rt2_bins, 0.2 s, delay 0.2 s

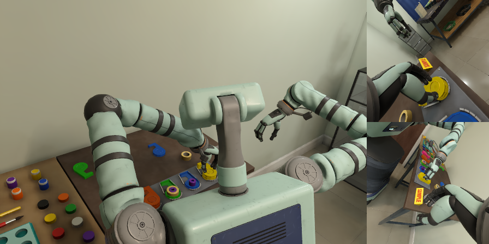R 420 -363 123, 0 0 -100, 26 97 0, 30, tips 12 18 105, 18 61 105, 3 60 106. L 426 -132 42, 0 -1 -100, -22 98 -1, 28, tips 12 -19 104, 17 -59 105, 3 -59 104. Base. Camera -262 341 689, 78 -40 -49, -43 -90 6

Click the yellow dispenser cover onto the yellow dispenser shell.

0 128 128 128 128 128 128 159 128 128 128 128 128 128 128 128 128 128 128 128 128 128 128 241 128 128 128 128 128 128 128 128 128 128 128 128
